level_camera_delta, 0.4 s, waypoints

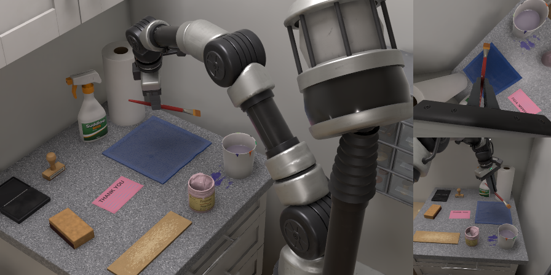R -146 1067 1526, 2 95 32, 7 32 -95, 9. Camera 2149, -1 61 79, 100 1 0

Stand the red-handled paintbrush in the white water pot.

R553461506506551533496
